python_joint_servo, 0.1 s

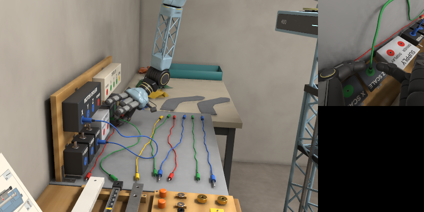R joints 23 81 -6 89 -62 -52 -17, 805 -183 43, 69 39 -61, 19 71 67, 24, tips 0 -25 158, 30 119 162, 0 22 160, -30 122 159. Torso joints 839. Base. Camera 880 1143 529, -18 -94 -30, -98 18 4
arm.servo_j([0.407, 1.410, -0.097, 1.553, -1.087, -0.901, -0.295])
arm.gripper.move(0.024)
arm.move_thumb(0.000, -0.025, 0.158)
arm.move_index(0.030, 0.119, 0.162)
arm.move_middle(0.000, 0.022, 0.160)
arm.move_ring(-0.030, 0.122, 0.159)
torso.move(0.839)
base.move(0.000, 0.000, 0.000)

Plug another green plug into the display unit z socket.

arm.servo_j([0.396, 1.368, -0.114, 1.639, -1.044, -0.899, -0.366])
arm.gripper.move(0.023)
arm.move_index(0.030, 0.123, 0.158)
arm.move_ring(-0.030, 0.125, 0.156)
